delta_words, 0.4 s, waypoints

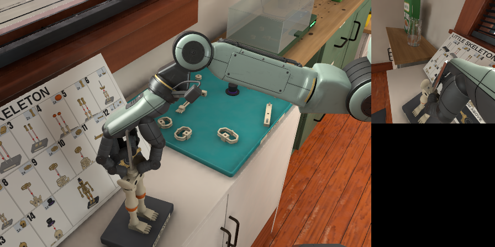R -104 529 501, 2 94 -35, -99 -2 -11, 8, tips 23 37 128, 24 72 131, 8 54 76, -14 51 67. Camera 694, 0 63 78, 100 0 0

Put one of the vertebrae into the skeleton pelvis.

R up 2 tipaway 0 close 1m500500500r500500500
